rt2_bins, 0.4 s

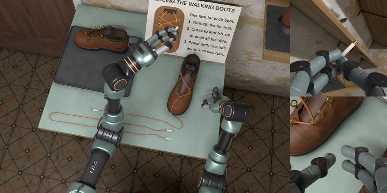R 686 -109 887, 41 39 -82, 74 -67 6, 7, tips 0 -13 145, 12 12 146, -12 12 146. L 689 98 1307, 77 -58 26, -63 -59 51, 0, tips 0 4 146, 12 -4 148, -12 0 146. Base. Camera 142 16 2144, 35 11 -93, 32 -95 1

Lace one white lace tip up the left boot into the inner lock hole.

0 128 128 128 128 128 128 241 128 128 128 128 128 128 128 128 128 131 198 78 131 128 129 254 128 129 129 128 128 128 128 128 128 128 128 128
